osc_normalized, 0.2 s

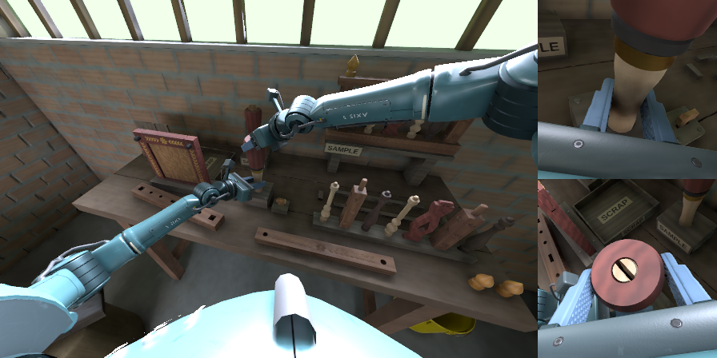R 592 95 250, 49 59 -64, 76 -64 -1, 71. L 595 91 85, 70 -63 -34, -66 -75 1, 29. Base. Camera 110 7 539, 74 7 -67, 9 -100 0

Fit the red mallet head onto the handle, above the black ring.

[-0.001, -0.006, 0.031, 0.016, -0.006, 0.004, -0.12, 0.000, 0.000, 0.000, 0.000, 0.000, 0.000, 1.00, 0.000, 0.000, 0.000]
